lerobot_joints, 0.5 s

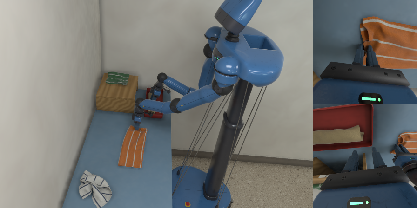R joints 8 -5 119 2 -99 -13, 443 -258 983, 26 0 -97, -9 100 -2, 42. L joints -34 37 36 -5 -73 32, 540 -76 854, 6 7 -100, 7 99 7, 13. Torso joints 804. Base. Camera 471 1508 2245, -3 -81 -59, -100 -3 9
{"right_j1.pos": 8.1, "right_j2.pos": -5.2, "right_j3.pos": 119.3, "right_j4.pos": 2.3, "right_j5.pos": -99.4, "right_j6.pos": -12.6, "right_grip.pos": 44, "left_j1.pos": -34.5, "left_j2.pos": 37.2, "left_j3.pos": 36.4, "left_j4.pos": -5.4, "left_j5.pos": -73.3, "left_j6.pos": 31.9, "left_grip.pos": 14, "t1.pos": 803.6, "forward.pos": 0.0, "left.pos": 0.0, "turn_left.pos": 0.0}

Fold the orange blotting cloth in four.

{"right_j1.pos": 8.1, "right_j2.pos": -5.2, "right_j3.pos": 119.2, "right_j4.pos": 2.3, "right_j5.pos": -99.4, "right_j6.pos": -12.6, "right_grip.pos": 44, "left_j1.pos": -34.0, "left_j2.pos": 36.3, "left_j3.pos": 38.0, "left_j4.pos": -5.3, "left_j5.pos": -73.8, "left_j6.pos": 31.4, "left_grip.pos": 7, "t1.pos": 803.5, "forward.pos": 0.0, "left.pos": 0.0, "turn_left.pos": 0.0}
